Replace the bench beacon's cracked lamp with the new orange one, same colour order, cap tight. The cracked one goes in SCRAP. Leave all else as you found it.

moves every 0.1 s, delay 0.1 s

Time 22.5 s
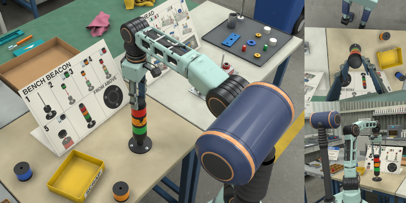C544 R488707467500600500475500403046e547643402

R500498500500447500500
R500497500500447500500
R500497500500448500500
R500497500500447500500
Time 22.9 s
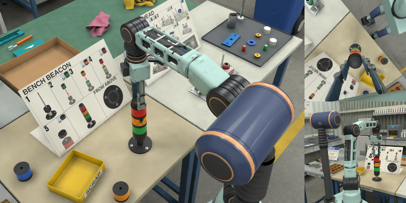C544 R488707467500600500544500410046e548644402

R500497500500447500500
R500497500500447500500
R500497500500447500500
R500497500500447500500
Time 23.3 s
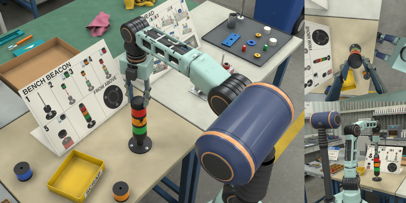C544 R488707467500600500595500469046e549644403

R500497500500448500500
R500497500500456500500
R500497500501475500500
R500497500501489500500
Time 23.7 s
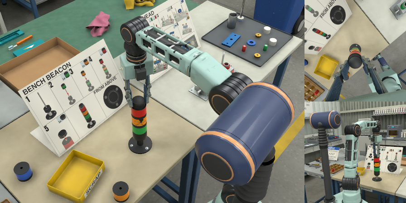C544 R488707467500600500593500537046e549643404

R500497500500494500500
R500497500500495500500
R500497500500495500500
R500497500500494500500
